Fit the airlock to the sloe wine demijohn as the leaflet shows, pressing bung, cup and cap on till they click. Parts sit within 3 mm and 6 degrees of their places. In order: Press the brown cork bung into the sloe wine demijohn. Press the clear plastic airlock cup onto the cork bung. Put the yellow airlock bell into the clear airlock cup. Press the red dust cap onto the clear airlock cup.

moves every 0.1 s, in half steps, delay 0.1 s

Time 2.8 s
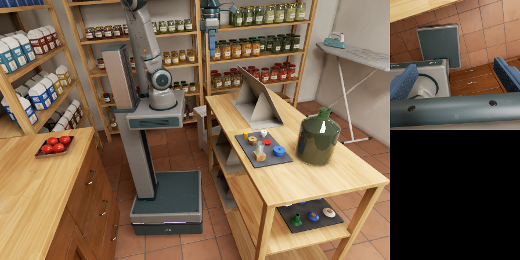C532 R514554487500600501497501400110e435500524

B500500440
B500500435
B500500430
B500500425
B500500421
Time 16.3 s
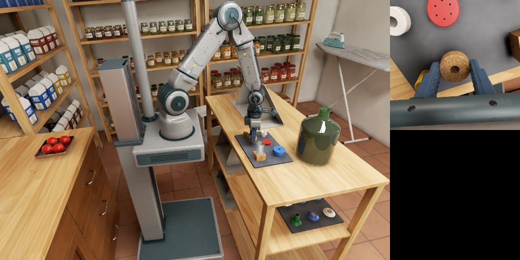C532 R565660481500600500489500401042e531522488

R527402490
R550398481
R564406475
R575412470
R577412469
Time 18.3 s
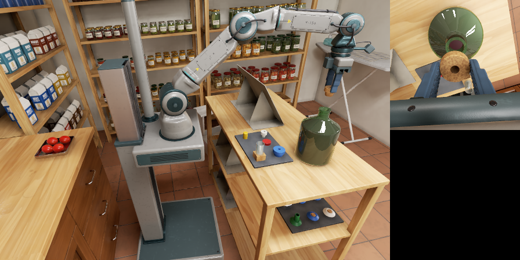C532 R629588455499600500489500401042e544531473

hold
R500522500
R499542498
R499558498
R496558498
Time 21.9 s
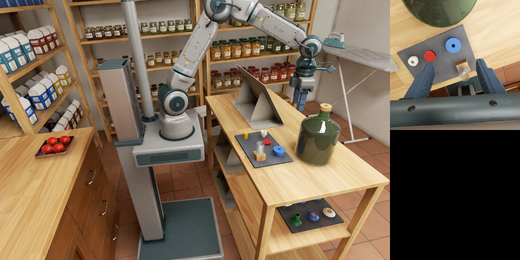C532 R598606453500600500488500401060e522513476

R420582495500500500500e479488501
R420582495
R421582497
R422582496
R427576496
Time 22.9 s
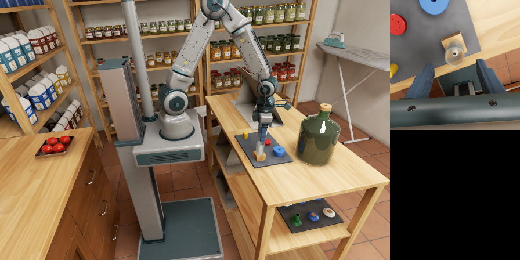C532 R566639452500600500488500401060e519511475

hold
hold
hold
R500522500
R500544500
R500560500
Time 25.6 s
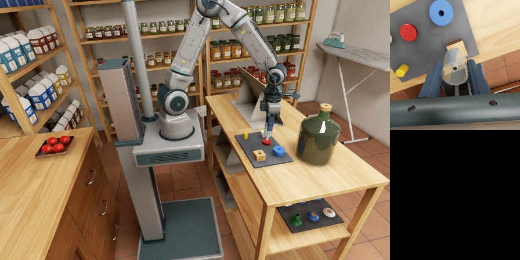C532 R575626452500600500489500401034e514509476

R579416503
R579416503
R579414503
R579416503
R582420504
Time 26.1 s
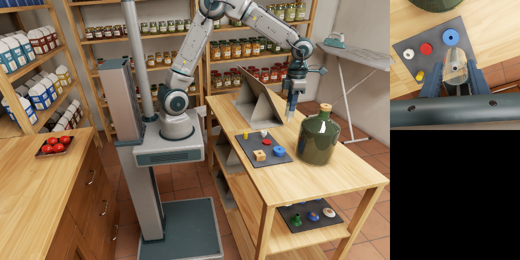C532 R594604453500600500489500401034e518510476

R589426504
R595434505
R599446505
R596460504
R579476503502500499500
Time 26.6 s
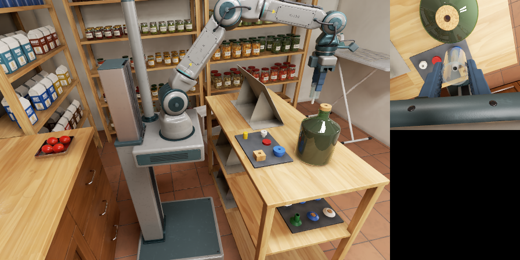C532 R617585454500600500489499401034e532520475

R557488500
R531496500
hold
hold
hold
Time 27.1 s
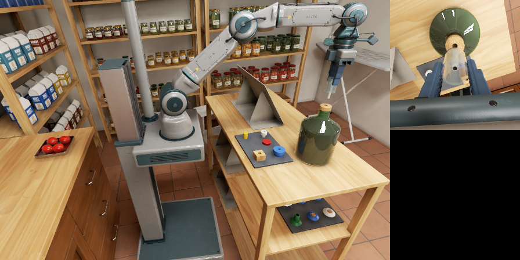C532 R629581454500600500489500401034e544531472

R500518500
R500536500
R500542500
R502532499e503504512
R500526500e503506512
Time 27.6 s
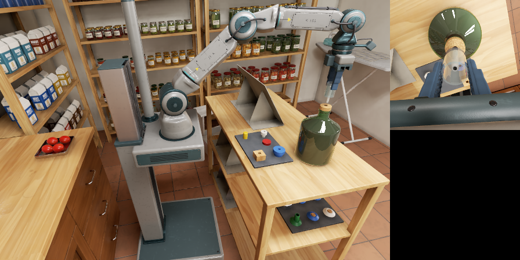C532 R629587454500600500489500401034e544531472

R498526501e501504509
R500526500e500502504
R499526498
R500526500
R500526500
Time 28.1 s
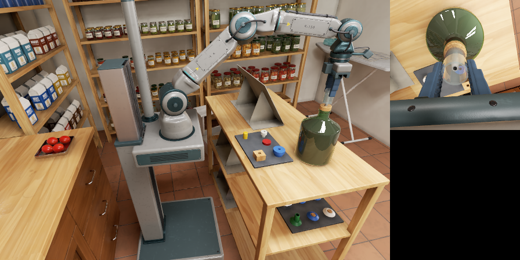C532 R629594454500600500489500401034e544531474

R500524500
R500524500499500503500
R500526500
hold
hold
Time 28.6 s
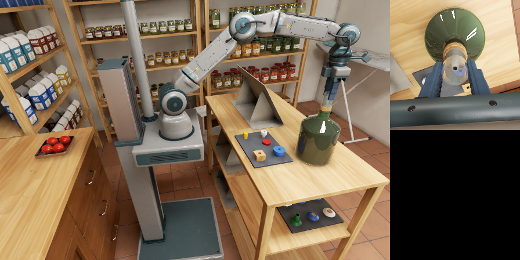C532 R629596454500600500489500401034e545532475

R500516500499502503500
R500508500499502503518
R500506500
hold
R499496498499500498500
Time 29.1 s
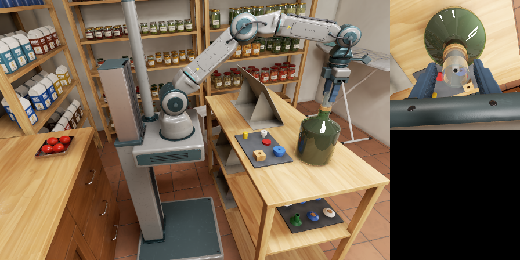C532 R629597454499600500488500401052e545532475

hold
hold
hold
R500476500
R498448501
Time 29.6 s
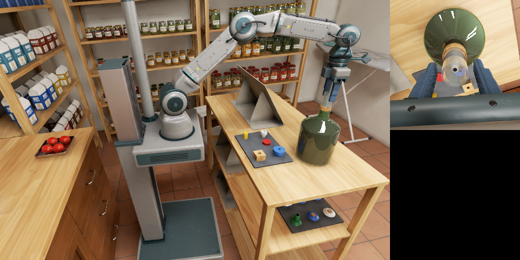C532 R629597454500600500488500401052e544532475

R495418503
R485410509
R459446525
R432498539
R420544545
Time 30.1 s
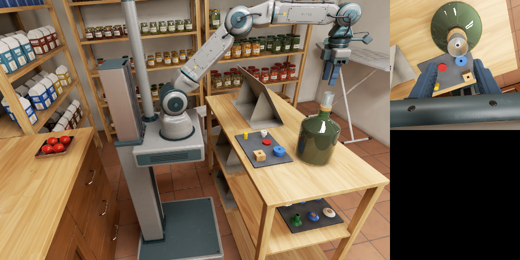C532 R624581457500600500488500401052e540527474

R421568544
R426580541
R429580541
R427578542e458478523
R426580541
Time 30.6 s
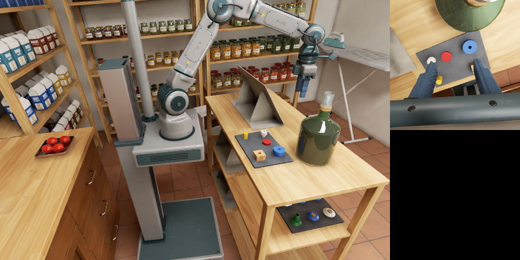C532 R605599468500600500488500401052e523515482

R428580540
R428580540
R429580541
R427580542
R427580542
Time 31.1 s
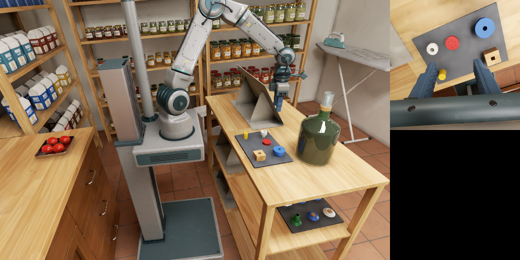C532 R586620479500600500488500401052e515511486

R428580540
R428580540500498500500
R429580541
R431576540
R436570537
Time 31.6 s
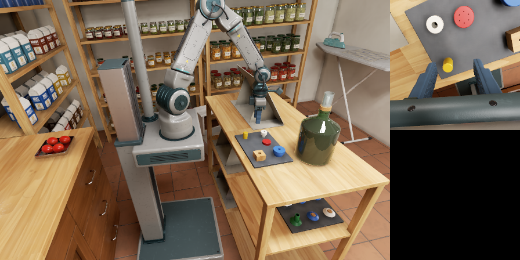C532 R568641489500600500489500401052e514512491

R448556527e510516524
R464540518e509514518
R480520510
hold
hold
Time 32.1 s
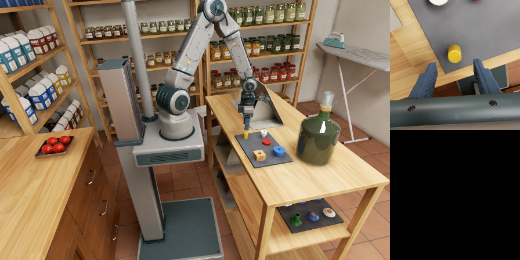C532 R559651495500600500489500401052e517516497

hold
R500522500
R500544500
R500554500
R501546502
R500528500
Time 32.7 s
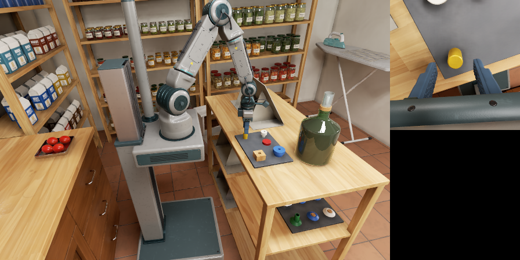C532 R559658495500600500489500401052e523520497

hold
hold
hold
hold
R500500500501500502460
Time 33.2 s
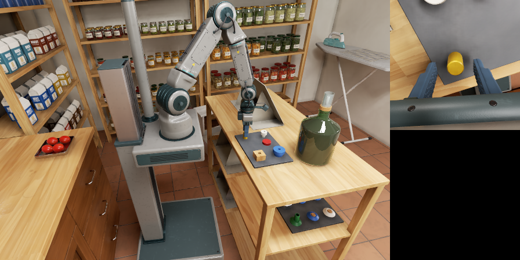C532 R559662495500600500489500401052e526522497

R500500500501500502460
R500500500500500500460
R500500500502500499490
R500496500500500500490
R499476498500502500490
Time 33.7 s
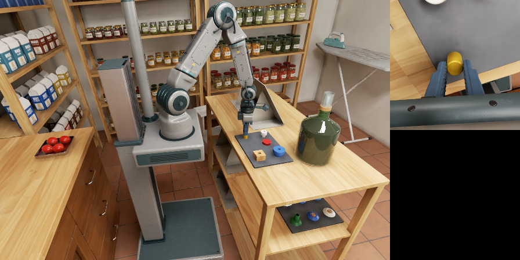C532 R559662495500600501489501401023e526522497

R502452499
R509424495
R523406488
R540402478
R556408468
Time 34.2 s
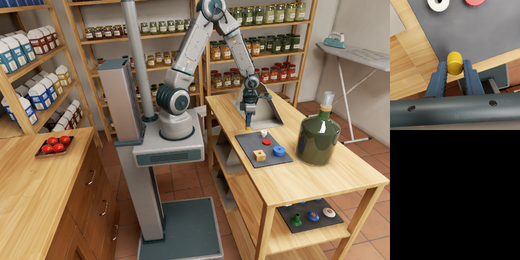C532 R562645494500600501488501401023e515514495

R564414463
R568416461
R566416462
R566418462e501496486
R568416461
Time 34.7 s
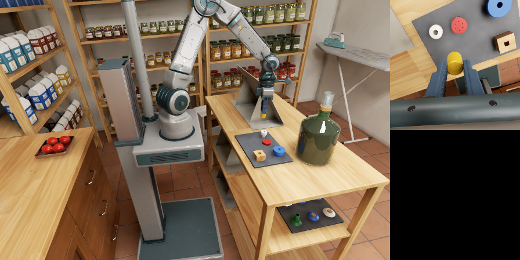C532 R577623484499600501488501401023e510509487

R569416463
R567416461
R566418462
R567418464
R569418463
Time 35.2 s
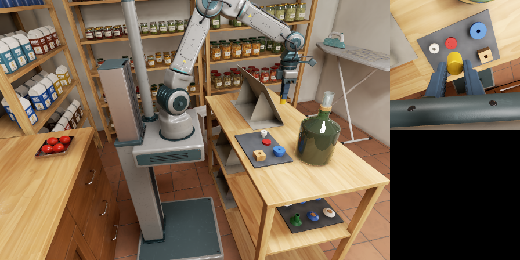C532 R594601474499600501488500401023e513510484

R569420460
R571422459
R575428458
R580438455
R584450453
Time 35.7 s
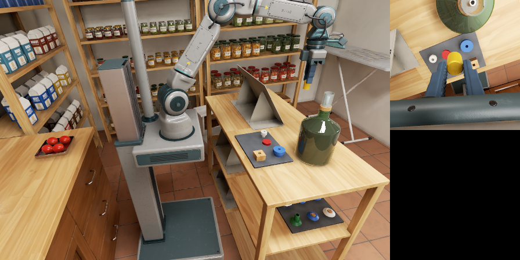C532 R612581464499600500488500401023e525516480

R582462454
R566476462
R549488472
R525496487
R510500496
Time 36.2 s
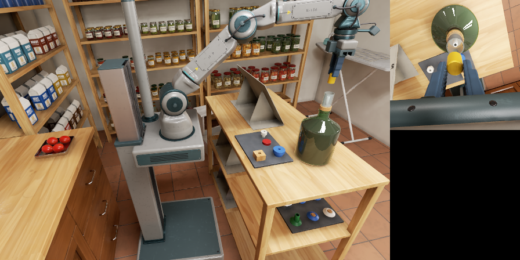C532 R628573454499600500489500401023e543530471

hold
hold
R502524499
R502546499
R500554500e497498518
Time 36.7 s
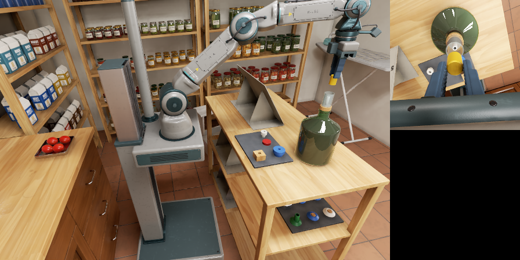C532 R629577454500600500488500401023e544531471

R500544500
R500538500
R500536500
R500536500
R500532500
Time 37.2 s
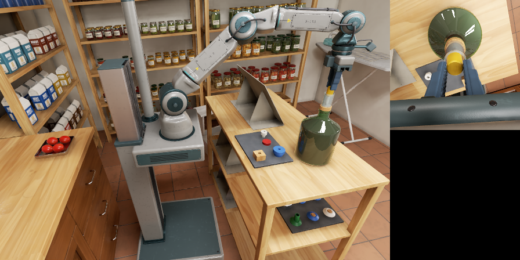C532 R629588454500600500488500401023e544531474

R500520500
hold
hold
hold
R499500498500500500539
hold
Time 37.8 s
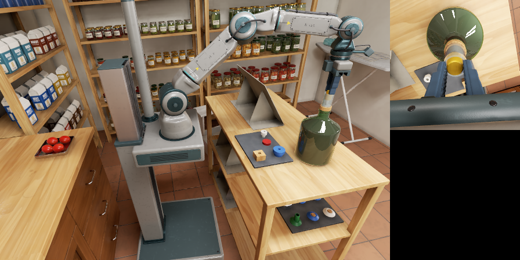C532 R629591454500600500488500401023e544531474

hold
hold
hold
hold
R498476501
R491458505
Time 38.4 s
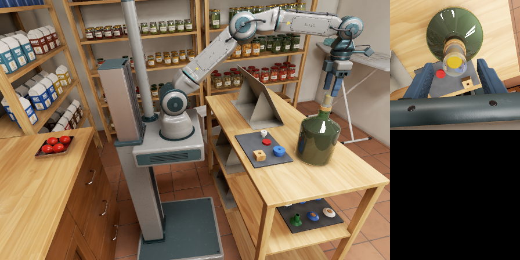C532 R629591454500600500488500401062e544531474

R468472520500506500500
R439508535500514500500
R424540544500516500500
R420558545499516498500
R421570544500516500500
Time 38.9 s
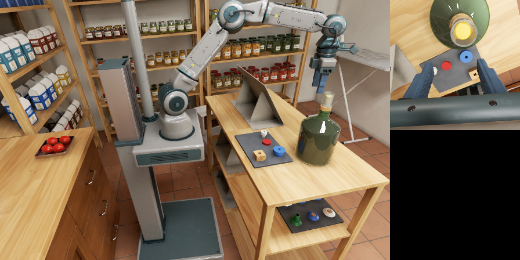C532 R617591461500600501480501402062e534522479

R421572544500516500500e447470535
R423572543500516500500e454478533
R426574543498518501500e460482527
R432580539498518501500e471490522
R438586536500516500500e483498522
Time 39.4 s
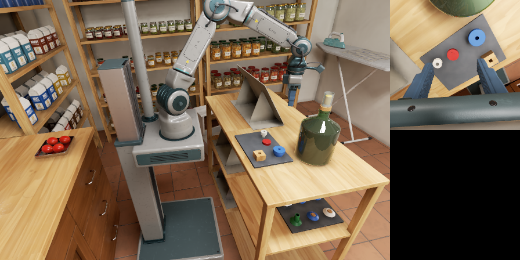C532 R598610472500600500465500406062e521515487

R446594531500516500500
R455600526500518500500
R465606519500518500500
R473608514500516500500
R480608510500516500500
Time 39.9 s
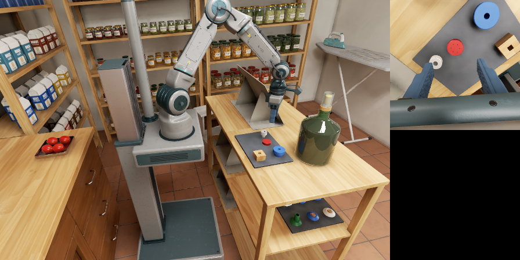C532 R586636479500600500452500412062e521517493

R485600507500514500500
R490580504500512500500
R492554502500508500500
R496528500
hold
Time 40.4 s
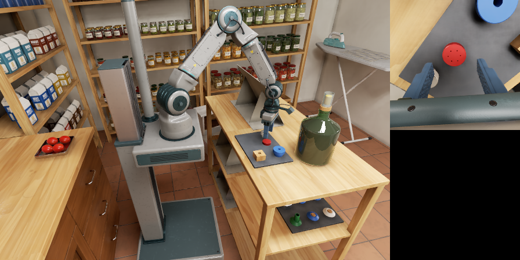C532 R583656481500600499443499418062e532527497

hold
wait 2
R503514501e508510505
R503530501502500499500e518518503
R500544500
R500546500
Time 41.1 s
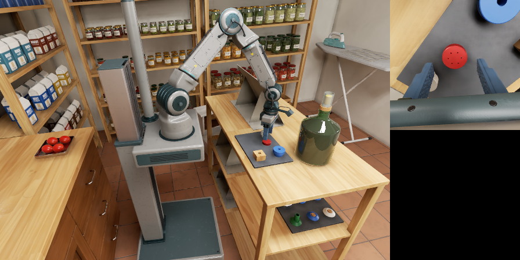C532 R583659481500600500443500418062e535530497

R500540500
R501530502500502500500
R500516500
hold
hold
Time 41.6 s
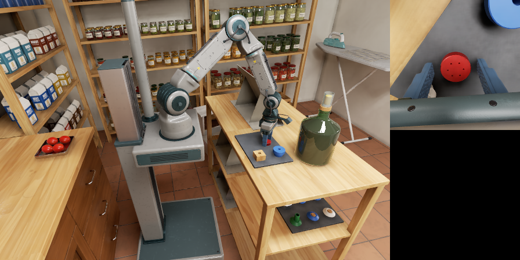C532 R584668481500600500442500418062e540535497

R498500501500500500460
R498500501500500500460
R500500500500500500460
R500500500500500500490
R500496500500500500490
R500476500500500500490
